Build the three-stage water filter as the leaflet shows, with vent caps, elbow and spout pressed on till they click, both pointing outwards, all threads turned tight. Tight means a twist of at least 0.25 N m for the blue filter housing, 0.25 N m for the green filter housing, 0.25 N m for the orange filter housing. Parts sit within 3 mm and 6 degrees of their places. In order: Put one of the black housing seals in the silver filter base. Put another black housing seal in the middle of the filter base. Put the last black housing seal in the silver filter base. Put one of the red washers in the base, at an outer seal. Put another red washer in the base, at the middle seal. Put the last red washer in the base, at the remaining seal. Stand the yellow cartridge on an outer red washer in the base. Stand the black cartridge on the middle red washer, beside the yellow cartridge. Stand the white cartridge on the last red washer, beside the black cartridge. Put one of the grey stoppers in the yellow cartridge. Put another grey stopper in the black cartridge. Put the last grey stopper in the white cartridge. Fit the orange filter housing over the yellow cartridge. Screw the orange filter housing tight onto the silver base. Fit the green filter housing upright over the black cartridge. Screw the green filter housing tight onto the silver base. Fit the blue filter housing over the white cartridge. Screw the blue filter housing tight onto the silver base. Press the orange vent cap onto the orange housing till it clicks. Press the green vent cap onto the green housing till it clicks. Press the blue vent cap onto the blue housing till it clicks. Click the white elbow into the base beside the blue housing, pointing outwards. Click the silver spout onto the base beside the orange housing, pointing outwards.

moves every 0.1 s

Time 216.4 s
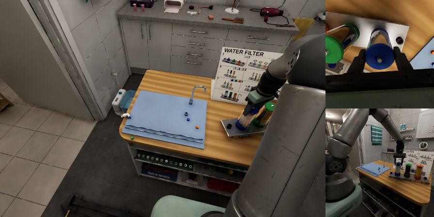C550 R603640360500600500404500471056e563532295

R500499502501553500500e485502508
R501499502501553500500
R501499502500553500500
R501499502500552500500
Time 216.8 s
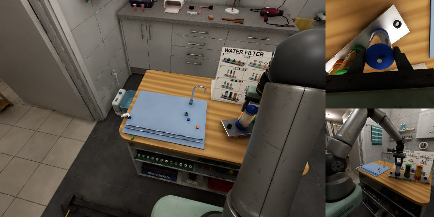C550 R603640360500600500414500551056e557533299

R501499502500552500500
R501499501500553500500
R501499501500553500500
R501499501500553500500
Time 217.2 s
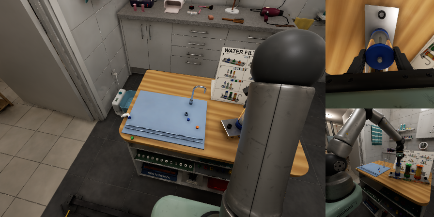C550 R602640360500600500478500597056e551535302

R502498501500553500500
R502498501500553500500e483507510
R502498501500553500500
R502498500500553500500
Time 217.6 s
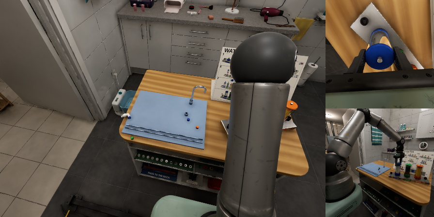C550 R603641360500600501556500583056e544538306

R501498500500553500500
R501498500500553500500
R501498500500553500500
R501498500500553500500
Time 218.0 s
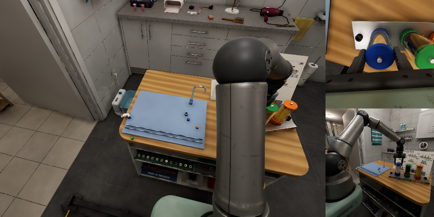C550 R603641360500600501599500515056e538542310

R501498499499553500500e482516513
R501498499499552500500e480520516
R500498500500550500500
R500498500500532500500
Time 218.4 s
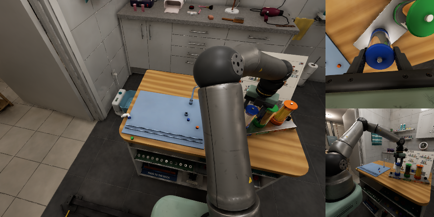C550 R603641360500600501580500440056e530550316

R500498500500512500500
hold
hold
R500498499500502501511
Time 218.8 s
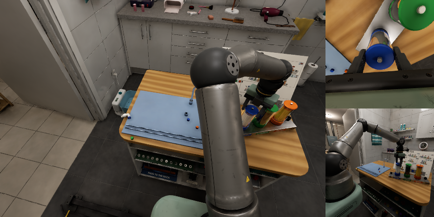C550 R603641360501600501575500433056e529550316

hold
hold
hold
R500491500500499500500
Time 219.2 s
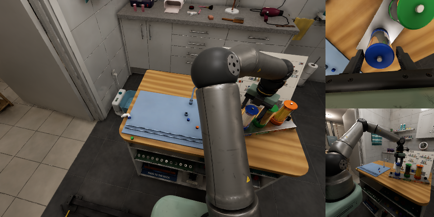C550 R603640360500600501574501432067e530550316

R499470500500497500500
R493461500500490500500e494485485
R482472500499478500500e490484481
R470488500499469500500e487482478
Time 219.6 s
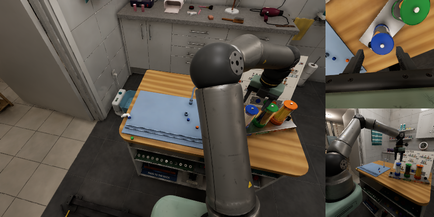C550 R599627360500600501584500447067e527544310

R459500499500467500500
R453507499500467500500
R452509499500467500500
R453510499500467500500
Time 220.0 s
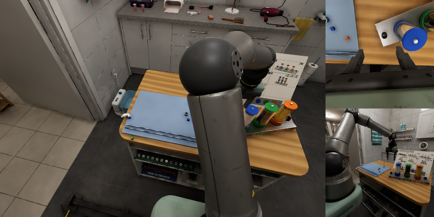C550 R579629360500600501600500496067e520537299

R454511499500468500500
R457513499499468500500
R461516499499467500500
R466521500500467500500
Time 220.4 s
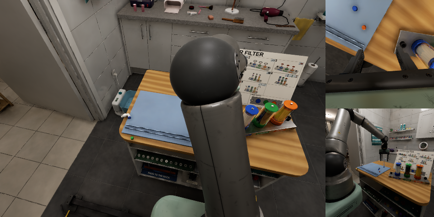C550 R560635359500600500589500545067e517533293

R472525500500468500500
R478530500500468500500
R483535500500467501500
R487538500500467501500
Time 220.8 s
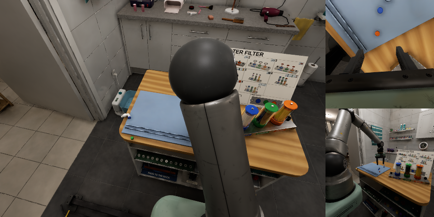C550 R550649359500600500556500583067e517535295

R493542500500468500500
R497536500500474500500
R499518499500487501500
Re499502501
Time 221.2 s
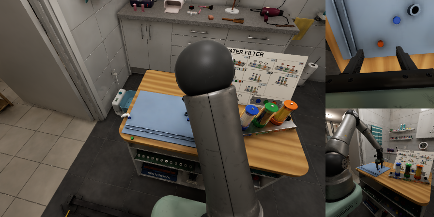C550 R548663359500600500522500598067e520539302

R500499500501500500500
hold
hold
R499512501500500500464
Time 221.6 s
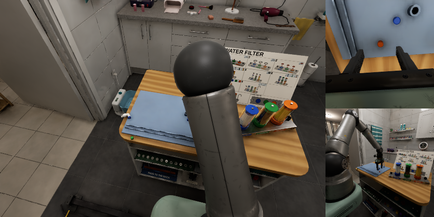C550 R548662359500600500522500598067e519539302

R499523502
R499522503
R500516501
R499509500500500500500
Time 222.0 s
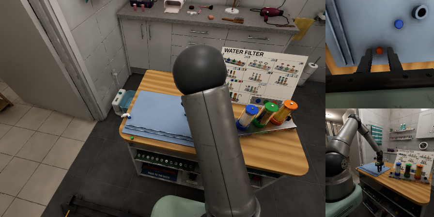C550 R547671360500600500522500598031e519544308

hold
R500499500
hold
R500500500500500500469
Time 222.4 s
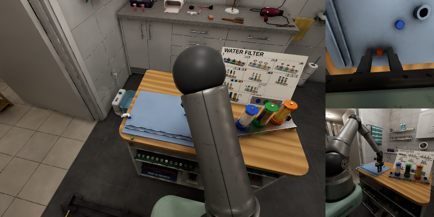C550 R547672360500600500522500598031e519544308

hold
R500500500
hold
R500496500
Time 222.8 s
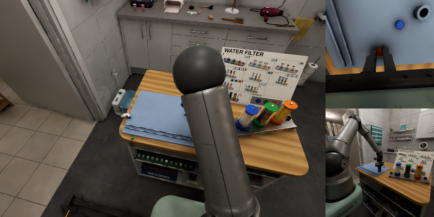C550 R547672360500600500522500598014e519544308

R500478500
R500458500
R502449500
R506449500
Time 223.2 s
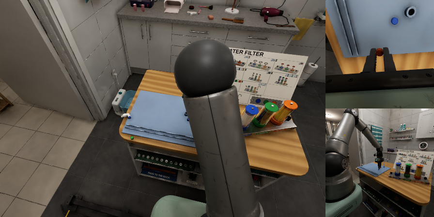C550 R548656360500600501522499598014e519537299

R513452501
R521456502
R530462503
R538469503
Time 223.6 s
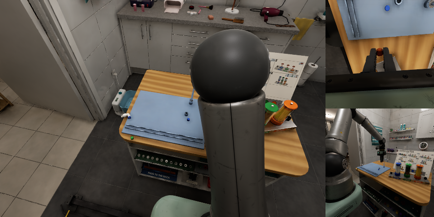C550 R557636361500600500522500598014e525530291

R545478503
R549485503
R550491504
R550494504e517509518
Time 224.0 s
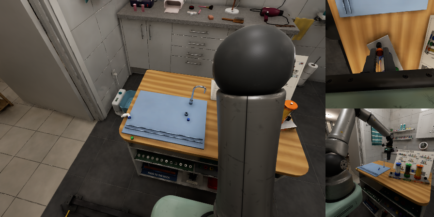C550 R578629362500600500522500598014e533530294

R550496504
R551495504
R551495503
R551495503
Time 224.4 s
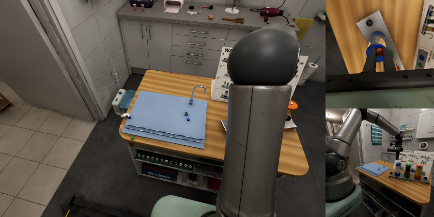C550 R600626364500600500522500598014e543535302

R551495504
R551495504
R551495504
R551496503
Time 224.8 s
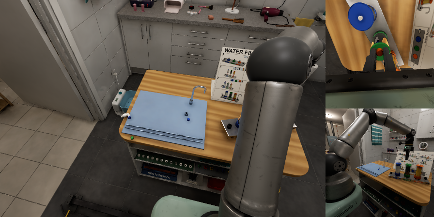C550 R623624365500600500522500598014e557542309

R550496503
R549497504
R545505503
R537514502
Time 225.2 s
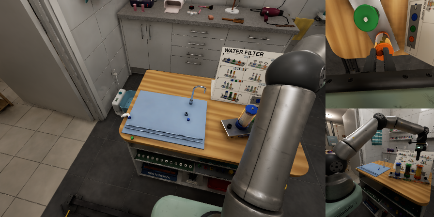C550 R645624367500600500522500598014e573552314

R521511502
hold
hold
hold
